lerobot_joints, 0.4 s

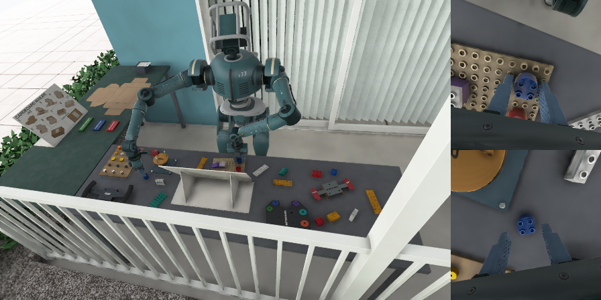R joints 87 53 -114 56 -76 67 -124, 529 -482 58, 0 0 -100, 82 57 0, 46. L joints 86 20 -117 108 77 -64 99, 355 49 23, 0 0 -100, -12 99 0, 36. Torso joints 401. Base. Camera 1312 329 1129, -66 -24 -71, -22 97 -13
{"right_j1.pos": 87.2, "right_j2.pos": 52.8, "right_j3.pos": -114.5, "right_j4.pos": 55.9, "right_j5.pos": -75.8, "right_j6.pos": 67.3, "right_j7.pos": -124.4, "right_grip.pos": 41, "left_j1.pos": 86.1, "left_j2.pos": 19.9, "left_j3.pos": -117.5, "left_j4.pos": 107.9, "left_j5.pos": 76.8, "left_j6.pos": -64.0, "left_j7.pos": 98.6, "left_grip.pos": 33, "t1.pos": 401.0, "forward.pos": 0.0, "left.pos": 0.0, "turn_left.pos": 0.0}

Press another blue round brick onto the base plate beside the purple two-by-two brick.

{"right_j1.pos": 87.2, "right_j2.pos": 52.8, "right_j3.pos": -114.5, "right_j4.pos": 55.9, "right_j5.pos": -75.7, "right_j6.pos": 67.2, "right_j7.pos": -124.4, "right_grip.pos": 41, "left_j1.pos": 86.7, "left_j2.pos": 20.1, "left_j3.pos": -116.8, "left_j4.pos": 108.3, "left_j5.pos": 77.8, "left_j6.pos": -64.6, "left_j7.pos": 98.3, "left_grip.pos": 41, "t1.pos": 401.6, "forward.pos": 0.1, "left.pos": 0.2, "turn_left.pos": 0.0}
